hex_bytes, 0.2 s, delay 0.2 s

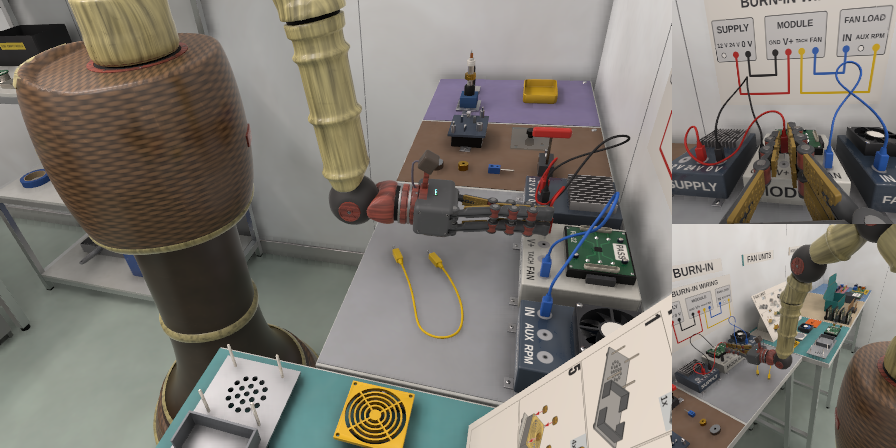R 256 437 587, 97 6 -22, -22 -2 -97, 11. Base. Camera 541, -6 58 81, 99 10 0

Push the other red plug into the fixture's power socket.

79F7F1803800800800FFB800800800
